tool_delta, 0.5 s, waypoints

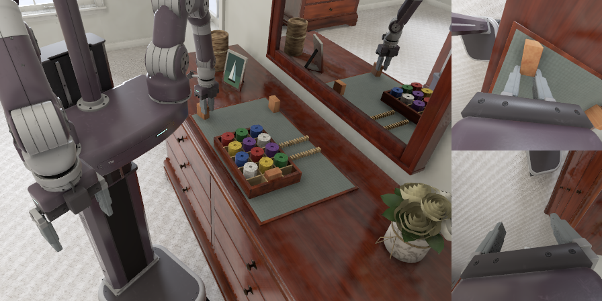R -258 515 382, 0 100 0, 65 0 76, 94. L -65 813 1211, 1 100 0, 75 0 67, 28. Base. Camera 877, 1 65 76, 100 -2 0

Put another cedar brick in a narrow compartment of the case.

R500500500500500500500 L488501431500500497494 B500500500
